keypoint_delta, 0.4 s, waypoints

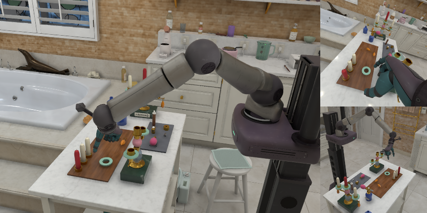R -200 608 905, -33 94 10, 32 1 95, 50, tips 15 2 124, 15 91 125, 6 43 74, -10 40 66, -21 39 60. Base. Camera 1602, 2 44 90, 100 -4 0

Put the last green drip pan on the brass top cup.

R510612583503501507500499499t500499500i500501500m500500500r500500499l500500499
